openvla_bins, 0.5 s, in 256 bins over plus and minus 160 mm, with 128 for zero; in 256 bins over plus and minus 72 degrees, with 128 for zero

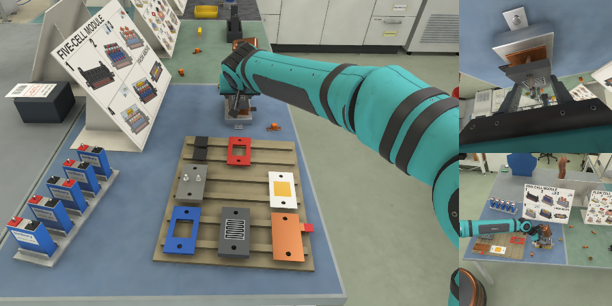R 27 -174 939, -3 9 100, -100 0 -3, 57. Base. Camera 541, 2 -76 -65

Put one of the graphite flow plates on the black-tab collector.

127 135 134 128 128 128 106 128 128 128
